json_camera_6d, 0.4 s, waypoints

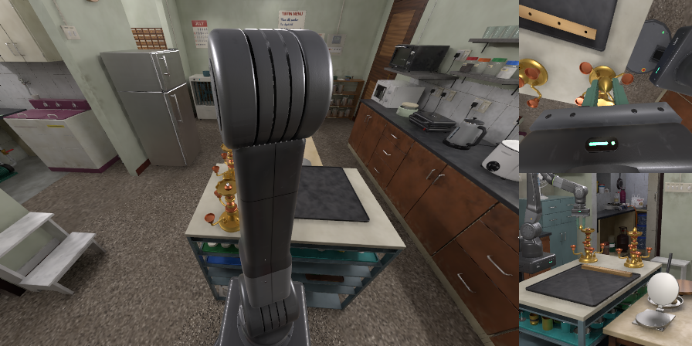R -23 23 673, 1 79 62, 29 59 -75, 25. Base. Camera 679, 0 -79 -61
{"arm": {"position": [-0.023, 0.023, 0.673], "rotation": [0.956, -0.186, 0.227, 0.293, 0.588, -0.754], "gripper": 0.025}, "base": [0.000, 0.000, 0.000]}

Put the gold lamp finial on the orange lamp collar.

{"arm": {"position": [-0.062, 0.012, 0.661], "rotation": [0.626, -0.477, 0.617, 0.780, 0.383, -0.495], "gripper": 0.001}, "base": [0.000, 0.000, 0.000]}
